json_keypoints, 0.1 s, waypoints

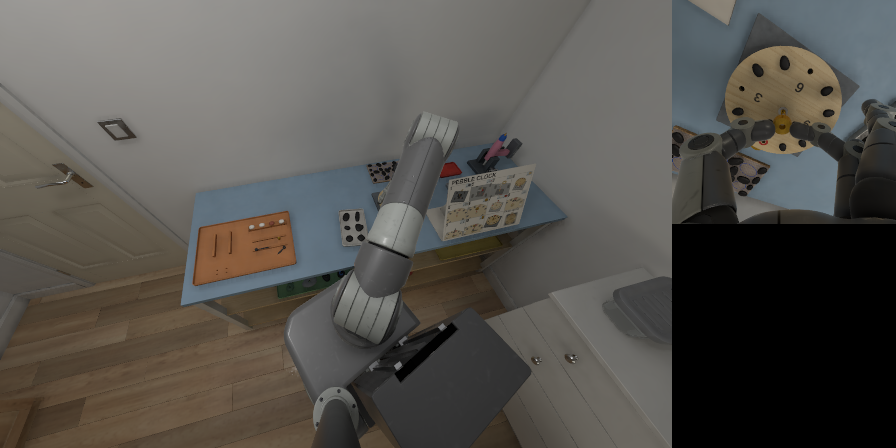R 433 -553 92, -1 0 -100, -12 99 0, 17, tips 0 -23 158, 30 105 171, 0 17 160, -30 106 171. Base. Head -34 57. Camera -2 116 939, 46 -31 -83, -56 -83 0
{"arm": {"points": [433.9, -553.2, 212.4, 435.4, -571.0, 92.3, 431.0, -534.4, 92.5], "thumb": [0.0, -23.0, 158.0], "index": [30.3, 105.3, 170.7], "middle": [0.0, 17.1, 160.0], "ring": [-30.3, 106.1, 170.6]}, "base": [0.0, 0.0, 0.000], "head": [-0.592, 0.988]}

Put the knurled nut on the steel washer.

{"arm": {"points": [431.9, -550.3, 208.4, 432.8, -562.5, 88.5, 430.3, -540.6, 88.3], "thumb": [0.0, -19.7, 156.4], "index": [30.3, 106.1, 170.9], "middle": [0.0, 12.6, 158.1], "ring": [-30.3, 105.8, 170.8]}, "base": [0.3, 0.0, -0.001], "head": [-0.590, 0.987]}
